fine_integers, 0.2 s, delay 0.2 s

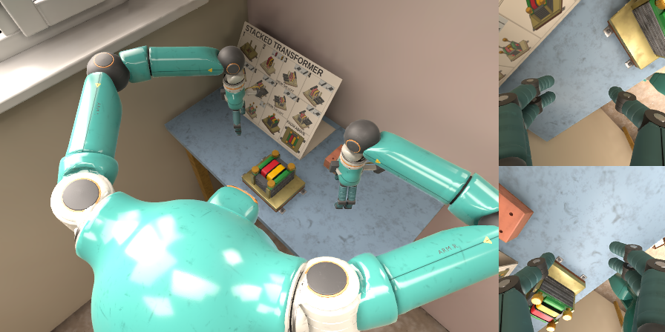R 359 -222 145, -1 1 -100, -94 -34 0, 69, tips 0 -44 146, 12 43 147, -12 43 146. L 497 135 145, 0 -1 -100, -93 -36 1, 69, tips 0 44 146, 12 -43 147, -12 -43 147. Base. Camera -96 -183 916, 48 24 -84, 37 -93 -6
35883,-22234,14507,-25718,17995,153,6942,0,-4391,14566,1152,4260,14687,-1151,4261,14639,49731,13462,14548,25836,-17754,-11,6907,0,4361,14556,1152,-4259,14679,-1151,-4253,14684,0,0,0

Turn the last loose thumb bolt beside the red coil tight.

done
